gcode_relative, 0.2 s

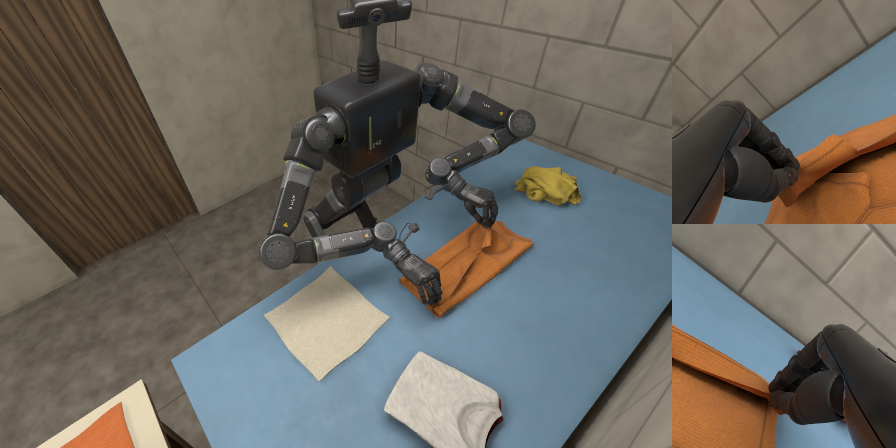R 442 -160 844, 54 2 -84, 84 3 54, 0, tips 14 39 125, 21 49 125, 4 49 125, -13 47 122, -28 49 109. L 382 132 889, 49 11 -87, -85 -17 -50, 0, tips 14 -40 124, 20 -47 124, 3 -49 127, -13 -47 122, -28 -49 110. Base. Camera 790 -679 1712, -61 39 -69, 61 79 -9

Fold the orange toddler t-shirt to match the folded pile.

T1 G91 G1 X-3.0 Y-0.1 Z-3.0 A0.1 B-0.9 C0.0 S0.0
T2 G91 G1 X-6.9 Y0.0 Z-12.1 A-0.4 B-0.8 C1.6 S0.0
